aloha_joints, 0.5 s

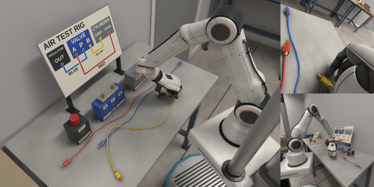R joints -30 26 115 -49 83 130, 452 104 2, 0 0 -100, -31 -95 0, 14, tips 24 41 155, 25 92 156, 9 62 105, -14 57 93, -31 56 85. Torso joints 530. Base. Camera -209 670 957, 58 -34 -74, -51 -86 0
[-0.519, 0.457, 2.016, -0.855, 1.441, 2.267, 0.11, 0.024, 0.041, 0.155, 0.025, 0.092, 0.156, 0.009, 0.062, 0.105, -0.014, 0.057, 0.093, -0.031, 0.056, 0.085, 0.530, 0.000, 0.000, 0.000]

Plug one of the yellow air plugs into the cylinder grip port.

[-0.500, 0.477, 1.988, -0.823, 1.474, 2.283, 0.03, 0.024, 0.047, 0.155, 0.025, 0.083, 0.157, 0.008, 0.062, 0.105, -0.014, 0.057, 0.094, -0.030, 0.056, 0.085, 0.530, 0.000, 0.000, 0.000]
